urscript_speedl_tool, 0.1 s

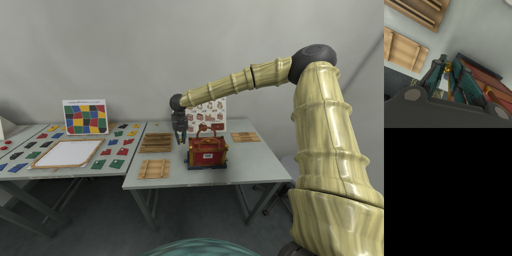R -66 498 563, -1 100 0, 97 1 25, 17. Base. Camera 648, 0 59 80, 100 0 0

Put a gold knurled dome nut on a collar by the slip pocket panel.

speedl(in_tool([-0.021, 0.020, -0.116, 0.07, 0.06, -1.70]), a=5)
rq_move(254)
set_base([0.000, 0.000, 0.00])
